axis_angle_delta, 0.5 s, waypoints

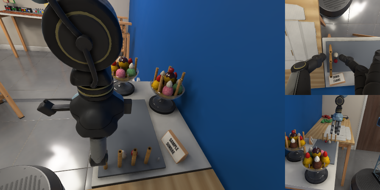R 543 -205 146, 3 6 -100, 34 94 7, 40, tips 0 -33 176, 30 125 157, 0 30 179, -30 125 157. Camera 508 -415 462, 44 68 -59, 88 -46 12

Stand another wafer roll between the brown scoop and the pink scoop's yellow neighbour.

position: -0.1 -0.3 -0.4; rotation: -0.93 0.30 -0.21 0.3; gripper: 4.0; thumb: 0.0 0.0 0.0; index: 0.0 0.0 0.0; middle: 0.0 0.0 0.0; ring: 0.0 0.0 0.0
